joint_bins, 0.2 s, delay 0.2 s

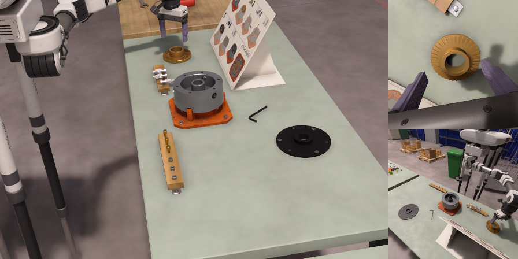R joints -93 91 85 72 90 95 141, 580 520 92, 0 -1 -100, -87 50 -1, 86. Torso joints 674. Base. Camera 752 -1475 976, -5 83 -55, 100 2 -6

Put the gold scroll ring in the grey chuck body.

130 122 133 123 132 121 131 199 128 128 128 128
